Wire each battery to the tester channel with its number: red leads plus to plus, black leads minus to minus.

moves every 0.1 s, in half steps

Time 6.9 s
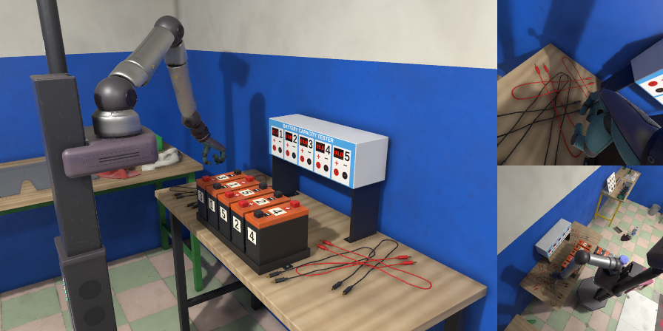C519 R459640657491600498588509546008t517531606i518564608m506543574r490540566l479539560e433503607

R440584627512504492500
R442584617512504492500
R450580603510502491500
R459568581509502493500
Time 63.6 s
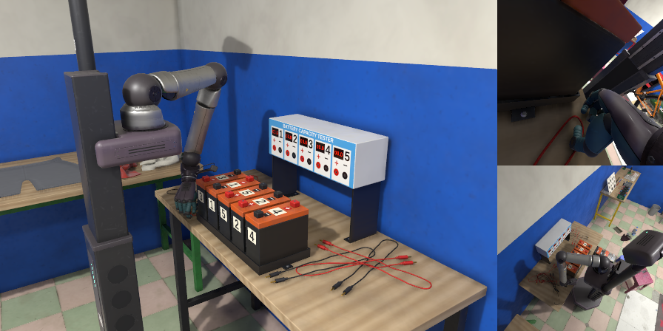C519 R440677611507600498481500402014t517526606i517568608m506544574r490540566l478539559e467543629

hold
hold
R501502498t500505500i500495500
R501500498
hold
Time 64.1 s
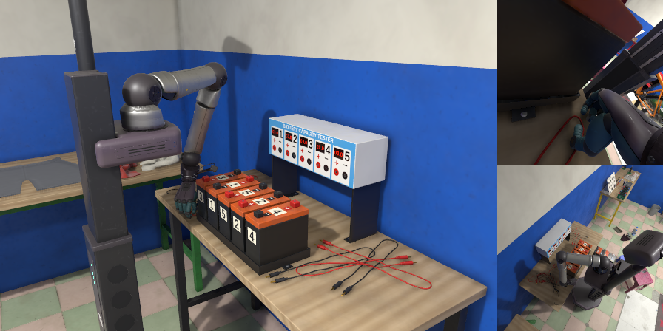C519 R441677611507600499481500402012t517528606i517566607m506544574r490540566l478539559e467543629

Ri500496501
Ri500496501
Rt500497500i500496500
Ri501495500
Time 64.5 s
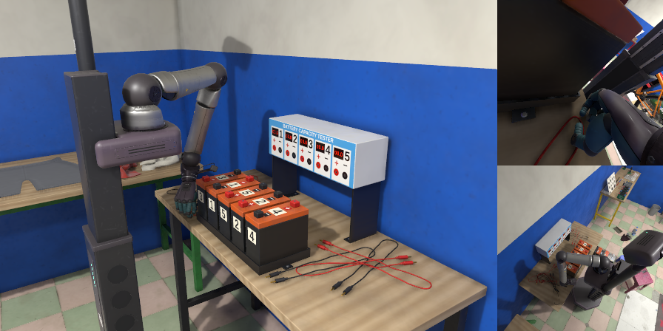C519 R441677611507600498481500402006t517531606i518561608m506544574r490540566l478539559e467543629

Ri501495500
R499498497
Ri500496501
R499500497i500496500
